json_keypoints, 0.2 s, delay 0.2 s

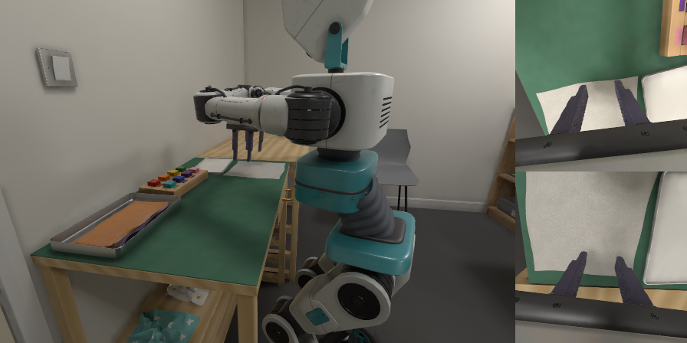R 522 -269 91, 7 2 -100, 94 33 8, 51. L 461 -92 91, 7 2 -100, 94 34 7, 48. Base. Camera -149 726 357, 52 -80 -31, -84 -54 -1
{"right": {"points": [512.6, -271.7, 210.6, 488.2, -281.1, 88.2, 555.0, -257.8, 93.6]}, "left": {"points": [452.5, -93.8, 210.3, 492.6, -80.3, 92.9, 428.4, -103.4, 88.2]}, "base": [0.0, 0.0, 0.000]}

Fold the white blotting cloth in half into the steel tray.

{"right": {"points": [512.9, -310.8, 161.1, 481.2, -323.5, 40.7, 547.5, -298.4, 41.5]}, "left": {"points": [445.1, -133.6, 160.6, 479.1, -121.4, 41.2, 415.4, -146.2, 40.0]}}
